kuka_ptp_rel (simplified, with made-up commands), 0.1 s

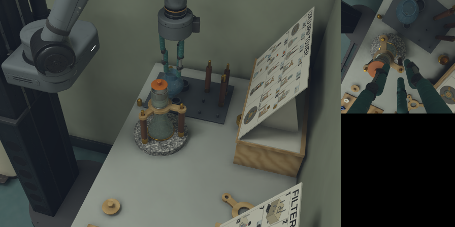R joints 47 -86 23 104 -17 62 35, 442 103 1049, 0 0 -100, 24 97 0, 38. Torso joints 829. Camera 726 -842 1852, -21 67 -72, 95 30 0

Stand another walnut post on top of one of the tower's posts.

PTP_REL {A1 -3.15, A2 2.74, A3 3.03, A4 -4.09, A5 -0.40, A6 1.29, A7 -0.01}
